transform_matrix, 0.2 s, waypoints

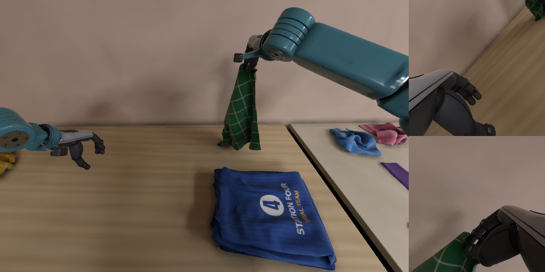R 705 -149 1187, 53 -1 -85, 85 -2 53, 0, tips 18 41 123, 23 56 125, 4 56 124. L 506 361 963, 0 0 -100, -99 12 0, 50, tips 15 -15 125, 21 -80 126, 4 -79 125. Base. Head 0 40. Camera 165 0 1342, 77 0 -64, 0 -100 0
right matrix: 0.028 0.848 0.530 0.705 1.000 -0.024 -0.014 -0.149 0.001 0.530 -0.848 1.187; gripper: 0.000; thumb: 0.018 0.041 0.123; index: 0.023 0.056 0.125; middle: 0.004 0.056 0.124
left matrix: -0.116 -0.993 0.000 0.506 -0.993 0.116 0.001 0.361 -0.001 0.001 -1.000 0.963; gripper: 0.050; thumb: 0.015 -0.015 0.125; index: 0.021 -0.080 0.126; middle: 0.004 -0.079 0.125
base: 0.000 0.000 0.000
head: -0.001 0.698

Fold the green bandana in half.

right matrix: -0.098 0.712 0.695 0.693 0.995 0.070 0.068 -0.107 0.000 0.699 -0.715 1.286; thumb: 0.019 0.063 0.113; index: 0.020 0.040 0.117; middle: 0.004 0.048 0.121
left matrix: -0.114 -0.993 0.000 0.507 -0.993 0.114 -0.003 0.361 0.003 -0.001 -1.000 0.962; gripper: 0.051
